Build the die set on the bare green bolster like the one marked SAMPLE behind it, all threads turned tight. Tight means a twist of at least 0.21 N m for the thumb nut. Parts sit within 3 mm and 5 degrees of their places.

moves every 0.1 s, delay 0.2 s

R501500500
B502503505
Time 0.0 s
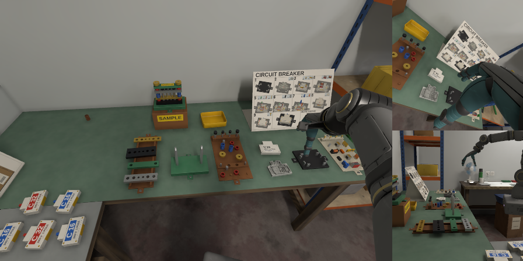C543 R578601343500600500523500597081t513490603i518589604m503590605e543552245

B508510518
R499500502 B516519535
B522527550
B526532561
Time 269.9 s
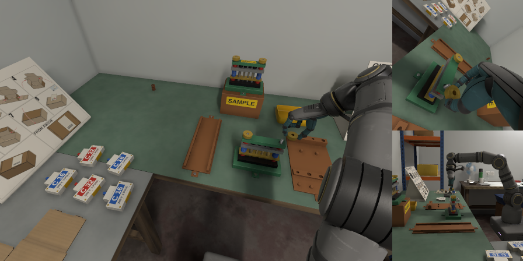C544 R572599349500600500407500538014t512521604i513557605m506538553e553556277

R490497501500483500500
R493498500500487500500
R495500501500490500500
R497503501500493501500
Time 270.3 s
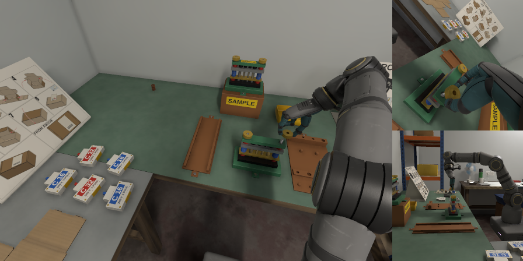C544 R568598349500600500401500515014t512521604i513557605m506538553e554559282

R498506500500495500500
R499506500
hold
hold
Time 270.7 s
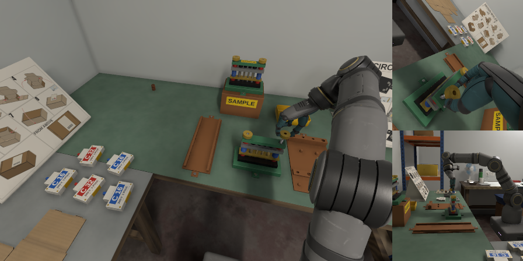C544 R567599349500600500400500507014t512521604i513557605m506538553e554560284

hold
R500502499
R500504499
R500505499
R500505499
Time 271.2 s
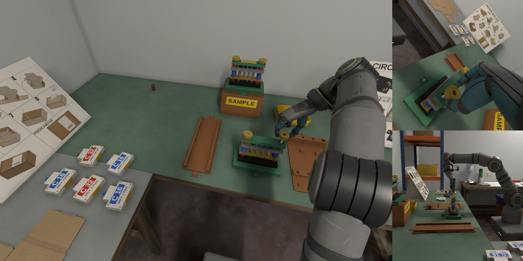C544 R567600349500600500400500506014t512521604i513557605m506538553e554560284

hold
R500502500
hold
hold
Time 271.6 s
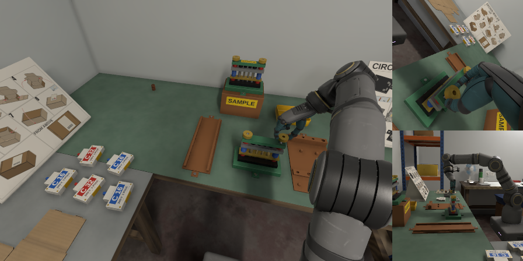C544 R566602349500600500400500506014t512521604i513557605m506538553e554560283

hold
R500502500t501510498i501489497
R500505500500501500500t502511498i502487497
R501505500500507500500i502487496
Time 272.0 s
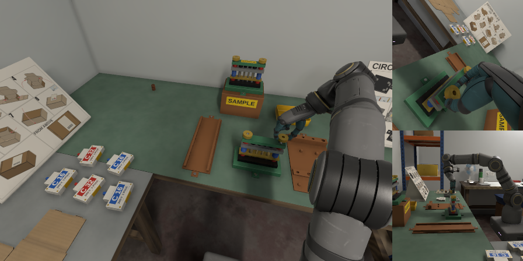C544 R566602349500600500400500506014t512521604i513557605m506538553e554560284

R501503500500517500500t502512497
R501500500500534500500t502513497
R501500500500550500500
R501500500500560500500
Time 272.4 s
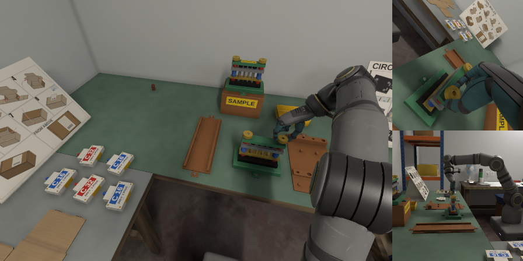C544 R566604349500600500402500518014t512520604i513556605m506538553e553558282

R501500499501563500500
R502500499501564500500
R502500499500564500500
R501500500500564500500
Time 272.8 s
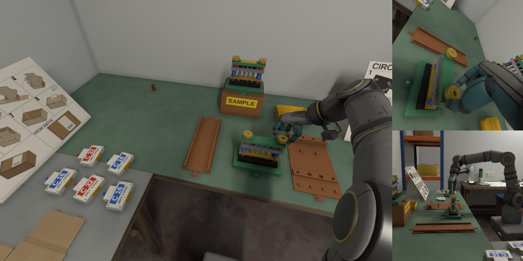C544 R566604349500600499435501576014t511521604i513556605m506538553e550551265

R501500500501563499500t504510498i501487497
R500500500501562499500
R500500500501561499500
R500500501501562499500
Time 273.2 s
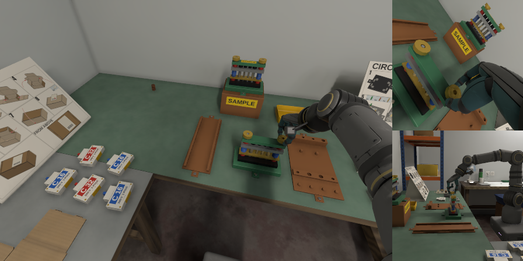C544 R567604349499600499505501600013t512522604i513558605m506538553e550549249

R501500501500564499500
R501500501500565499500
R501500501500566498500
R501500500500566498500
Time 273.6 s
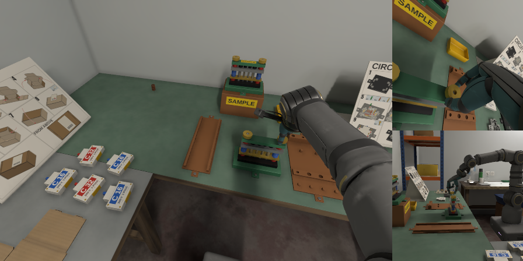C544 R566604349498600500570501571013t513522604i513558605m506538553e547549249

R500500500499566499500
R500500500499565499500
R500501500499564499500
R500500500499548499500
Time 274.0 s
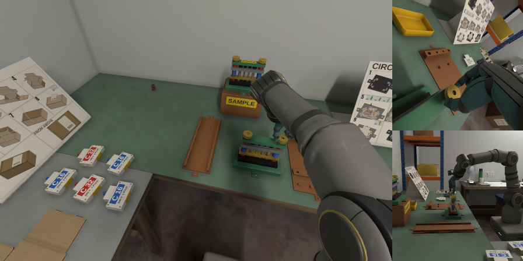C544 R567604349499600501600501503014t513521605i513557605m506538553e546551265

R500500500499528499500
hold
hold
R500500500
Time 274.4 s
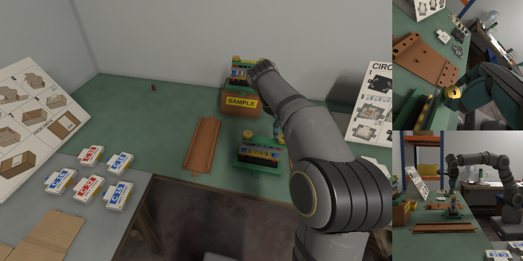C544 R567604349501600501588500453014t513521605i513557605m506538553e545557280

Rt501511497
R500500500500499501500t500507498i501492498
R500500500500496501500t500501500i500499500
R501500499500486500500t500499500i500501500
R501500499500467500500t500498500i500501500
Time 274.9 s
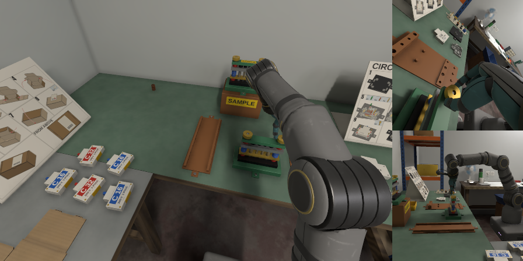C544 R567604349501600500588500452014t513521604i513557605m506538553e545558281

R501500499500449500500t500498500i500501500
R501499499500437500500t499498500i500502500
R501498500500433500500t500497500i501503500
R502499500500432500500i500502500m500500501
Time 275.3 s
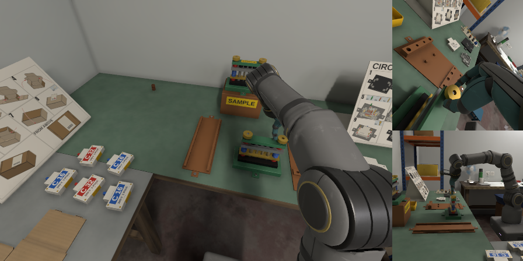C544 R567604349500600500598500482018t513519605i512560605m506538553e546554273

R501499500500432500500m500499505
R501499500501433500500m500498506
R501499501501435500500t499500500m500499506
R502498502502437500500m500500505
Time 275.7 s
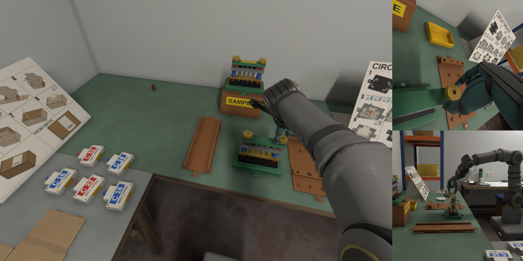C544 R567604349499600499582501558021t513516605i513562605m506537554e547549254

R502499502501438500500
R502499502501437500500
R501499502501435500500
R500498503502433500500
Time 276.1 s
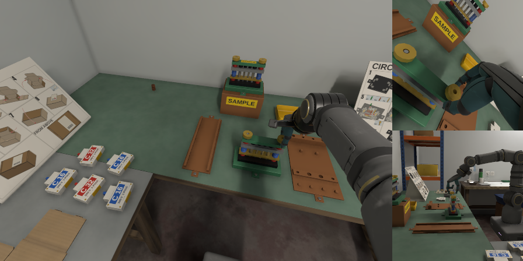C544 R567604349499600499520501598021t513516605i512562605m506536561e549549247

R499498503502432501500
R499498502502431501500e501513563
R499499501502431501500
R498500501501431501500
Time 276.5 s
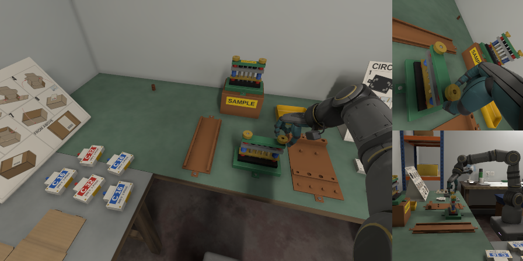C544 R567604349500600498447502585021t512516605i512562605m506537562e550550259

R499501500500434501500
R500501499500452501500
R501501499500474501500m500500501
R500500499
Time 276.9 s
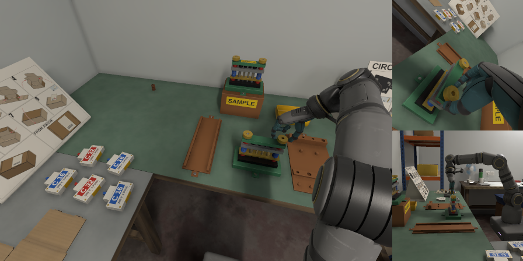C544 R566603350501600500402501520021t512516605i512562605m506537562e552558280

hold
hold
Rt500503500i500497500
R501500500499501500500t500505500i500494500
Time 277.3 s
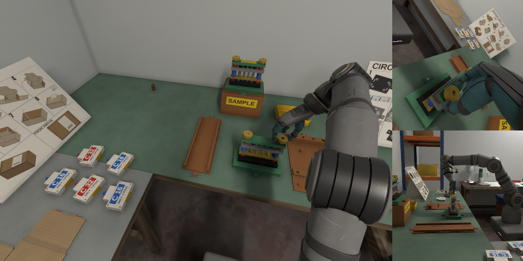C544 R566604349500600500400500497021t512516605i512562605m506536562e554561285

R501499500499505500500t500505500
R501499500500511500500t500505500i500494500
R501499500500529500500t500501500i500498500
R501499500500547500500t501506498i501493498m500500499
R501500500500561500500t502512497i502488496m500500497
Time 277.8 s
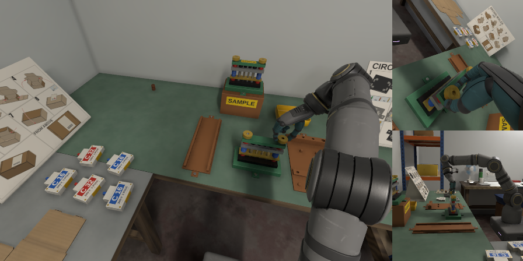C544 R566604349500600500400500503015t512520605i512558606m506536562e554560285

R502500500500566500500t502516496i502484495
R502500500500567500500m500500497
R502499499500567500500m500500497
R502500499500565500500
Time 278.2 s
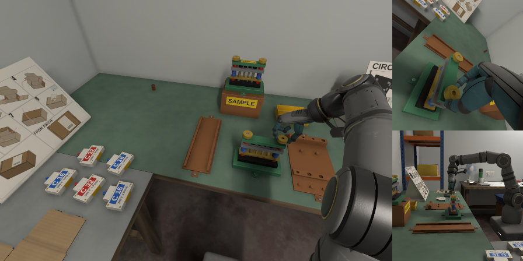C544 R567604349500600499420501560013t512521604i513556605m506537560e550553269

R502499499501563499500m500500497
R501499500502562499500
R501499500502561499500
R501499500501562499500t502513496m500500498
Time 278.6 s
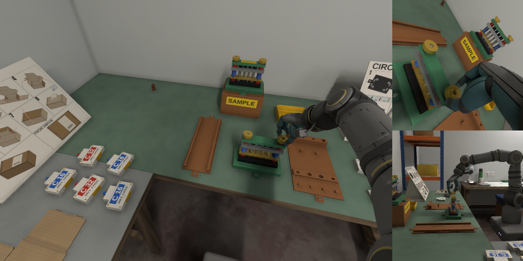C544 R567604349499600498486502599012t512522604i512557605m506537557e550549250

R501499500500565499500
R501499500500567499500
R501499500500568498500m500501498
R501499499500568498500
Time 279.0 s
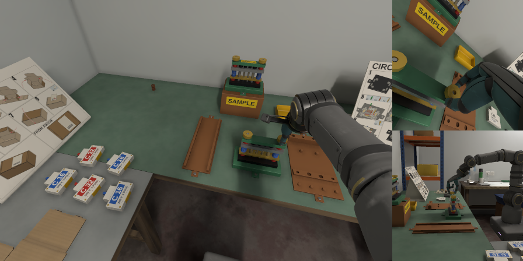C544 R567604349498600499555502584012t513522604i512557605m506537555e548549248

R501499500500569498500
R501499500500569499500
R500500500500568499500
R500500499499554499500
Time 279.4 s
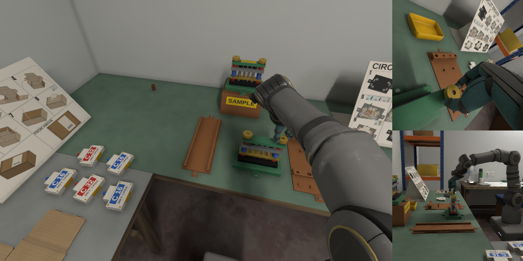C544 R567604349499600500598501519013t513521604i512557605m506538553e546551263

R500500499499532499500
hold
hold
hold
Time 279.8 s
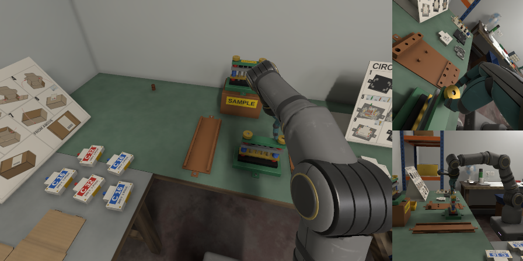C544 R567604349500600500589500455014t513521604i512556605m506538553e545557279

Rt500514497
R501499500500497500500t500507499i501493499
R501499500500491500500t500499500i500501500
R501499500500473501500
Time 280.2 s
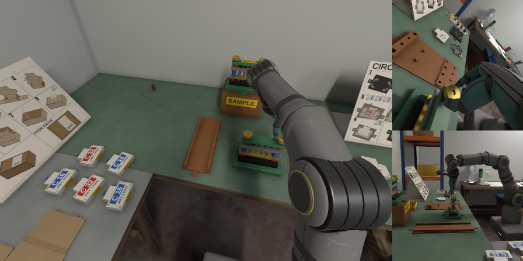C544 R567604349501600500588499453014t513521604i512556605m506538553e545557280

R501500500500454501500t500499500i500502500
R501499500500440500500t500498500i500502500
R501499500501434500500t500497500i500503500
R501499500500432500500t499497500
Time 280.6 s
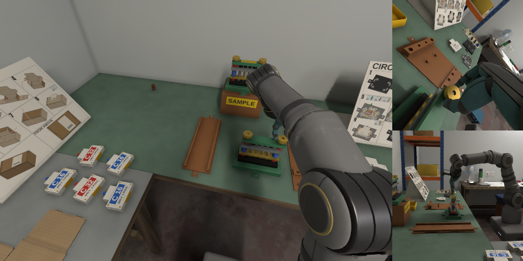C544 R567604349500600500599500486017t514519605i512558606m506538553e546554274

R501500500500432500500i500503500m500500501
R501500500501433500500t499500500m500499505
R501499501501434500500m500498506
R501498501501436500500m499499506
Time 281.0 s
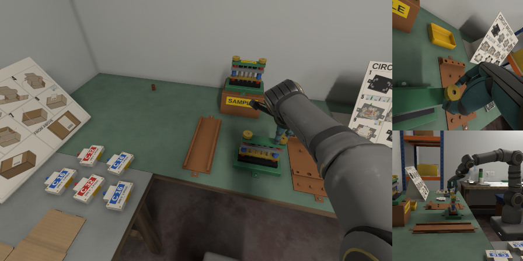C544 R567604349499600499579501561021t513516605i512562606m506538553e547550255

R502498502502437500500m499500505
R502499502501437500500i501500500
R502499502501436500500m500500502
R500499502501434500500
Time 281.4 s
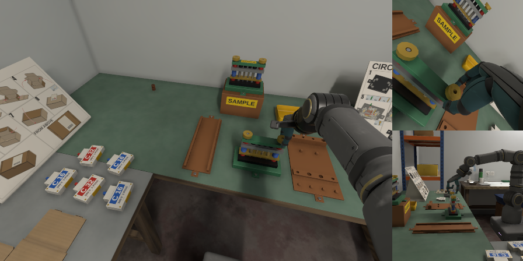C544 R567604349499600499516502599021t513517605i512563606m505536560e548549247

R499498502502433501500m500500501
R499498502502432501500e499512562
R499499502502431501500
R499499502501431501500
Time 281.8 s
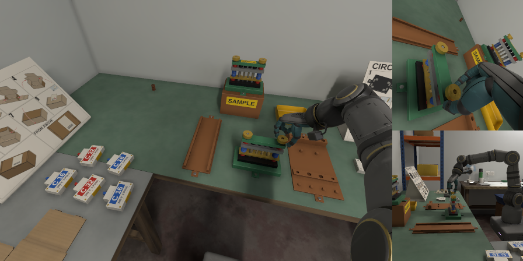C544 R567604349500600498444502583020t513517605i513563606m505536562e550550258

R499500500500431501500
R500501499500445501500
R500501499500467501500
hold
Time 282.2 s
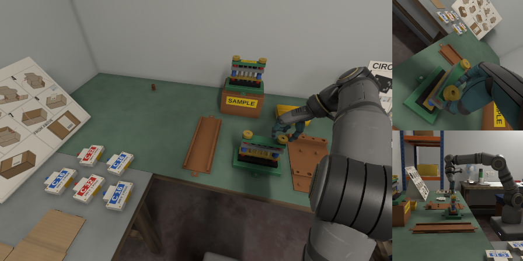C544 R567603349501600500401501517020t513517605i513563606m505536562e551557280

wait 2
Rt500501500i500499500
Rt500505500i500494500
R501500500500502500500
R501500500500505500500t500505500i500494500
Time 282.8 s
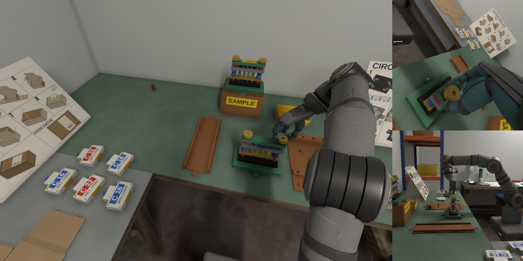C544 R566603349500600500400500497020t513517605i513563606m505536562e553561286

R500500500500511500500t500501500i500498500
R500500500500529500500t500506499i500492498m500500499
R501499501500547500500t501512497i501487496m500500497
R501499500500560500500t502516495i502485495
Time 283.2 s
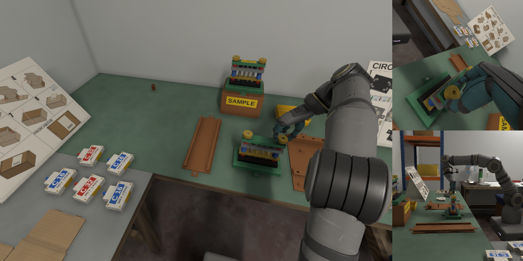C544 R566604349500600500400500502016t513519605i513559606m505536562e553560285

R502499500500566501500i502487496m500500497
R502499499500567501500t503516496i502486496m500500497
R502499499500567500500
R501500499500565500500m500500497
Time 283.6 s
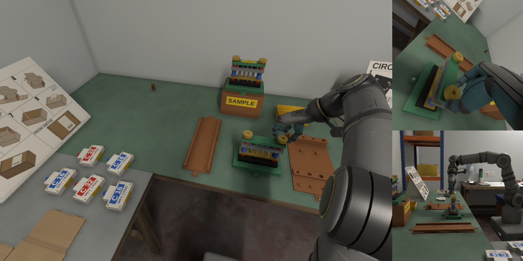C544 R566604349500600499420501560013t511521604i513556605m505536559e549553269

R501499499501563499500
R500499500502562499500
R500499500502561499500t504513497m500500498
R500499500501563499500
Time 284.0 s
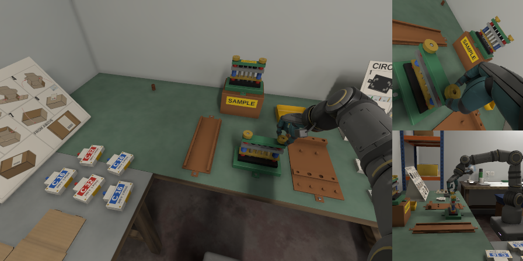C544 R567604349499600498485502599012t511522604i513558605m505536556e551549250

R501499500500565499500
R501499500500567499500m500501499
R501499500500568498500
R501499500500568498500
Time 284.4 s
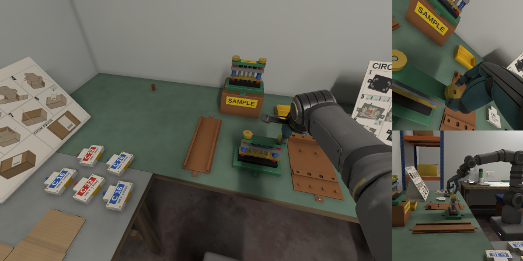C544 R567604349498600499555502583012t512522604i513558605m505536554e548549248

R501499501500569498500
R501499500500569499500
R500500500499568499500
R500500500499554499500
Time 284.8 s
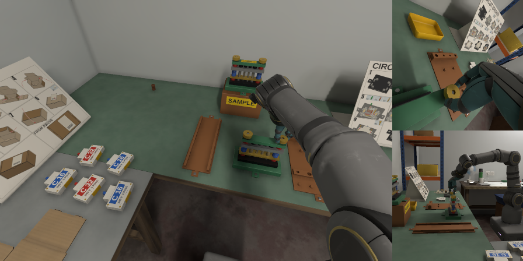C544 R566604349499600501598501520013t513521604i513557605m505537553e546551262

R500500500499533499500t503516496m500501499
hold
hold
hold
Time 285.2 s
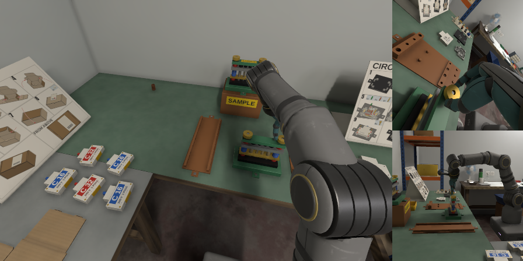C544 R566605348500600501590500456014t512521605i513556605m505537553e544557279

Rt504515496
R501499500500497500500t502507499i500493499
R501499500500491500500t499500500i500501500
R502499500500473500500t500499500
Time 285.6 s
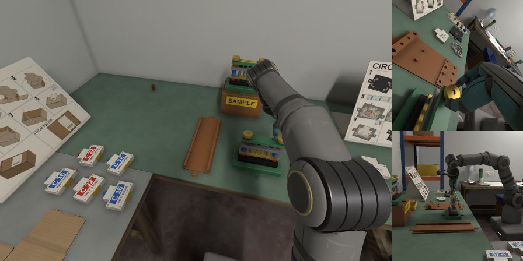C544 R566605348501600501588500453014t512521605i513556605m505538552e544558280

R502500500500454501500t500499500i501502500
R502500500500440500500t500498500
R501500500500434500500t499497500i500503500
R500499500500432500500
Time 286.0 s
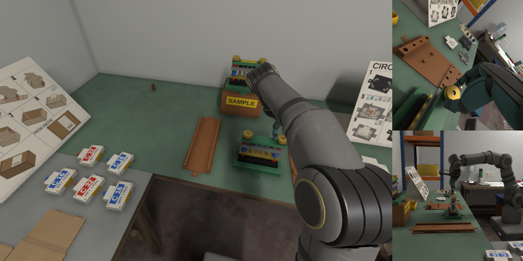C544 R566605349500600501597500477018t513518605i513559606m505538552e545555273

R501499500500432500500t500498500m500499503
R501499501501433500500m500498506
R501499501501434500500t501500500m500498506
R501499501501436500500m500499506
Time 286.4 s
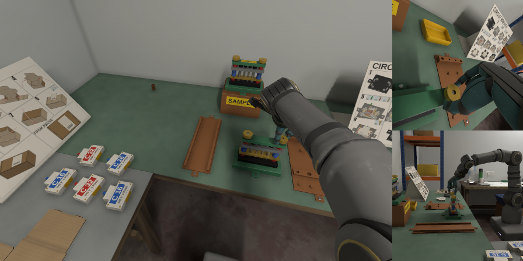C544 R566605349499600499585501553021t512516605i513561606m505538553e546550254

R502498502502439500500m500500504
R502499502501439500500m500501503
R501499502501438500500
R500499502501435500500
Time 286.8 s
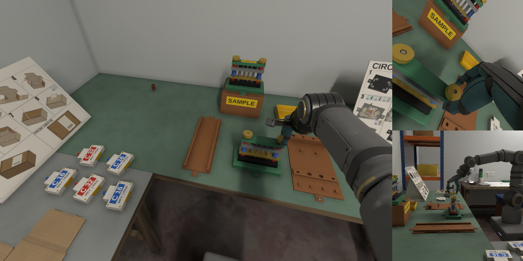C544 R567604349499600499526502597021t513516605i513562606m505536560e549549247

R500498503502433500500
R499498503502431501500
R499499502502431501500e501517567
R499500501501431501500
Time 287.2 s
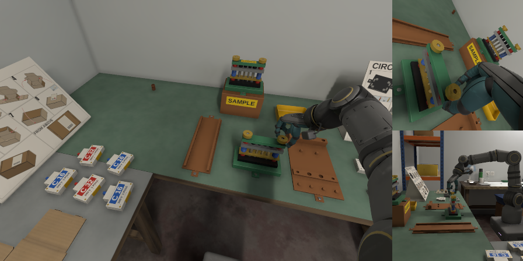C544 R567604349500600498454502589021t513516605i513562606m505537562e550550257

R499500500501431501500
R499500499500443501500m500500501
R500500499499465502500
R501500499499485501500
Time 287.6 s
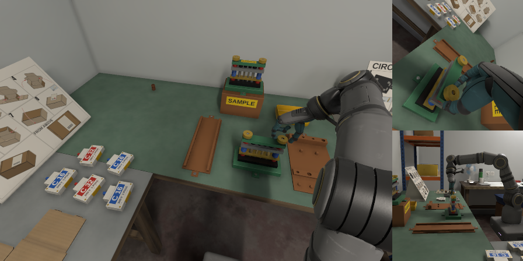C544 R567604350501600500404501528021t513516605i513562606m505537562e551557279

R501500499
hold
hold
Rt500504500i500497500
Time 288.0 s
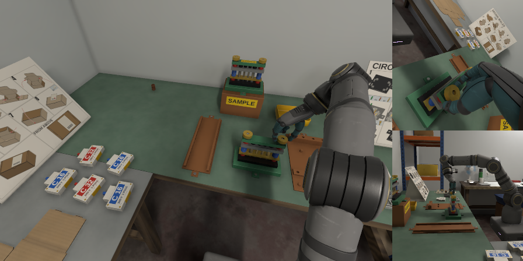C544 R567604349500600499400500497021t513516605i513562606m505537563e554561286

R500499500500502500500t500507500i500494500
R500500500500505500500
R500500500500511500500t500506500i500494500
R500500501501529500500t500504499i500496499
R501499501501547500500t501510497i501491497m500500498
